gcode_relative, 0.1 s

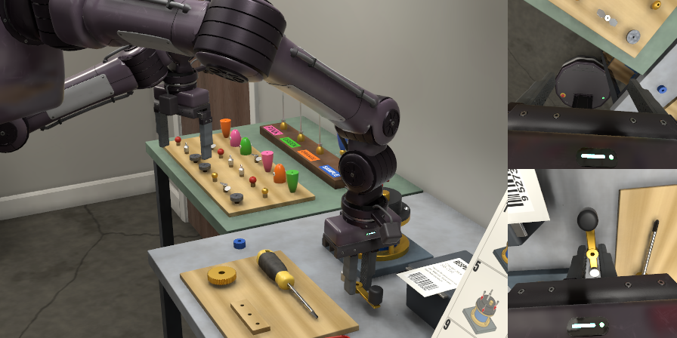R 344 -527 34, 4 11 -99, -91 41 0, 17. L 443 -40 132, 0 0 -100, 0 -100 0, 110. Base. Camera -629 -1207 693, 69 63 -36, 67 -75 -4

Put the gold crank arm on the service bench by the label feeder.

T1 G91 G1 X0.5 Y0.0 Z-4.0 A0.2 B0.2 C-0.5 S0.0
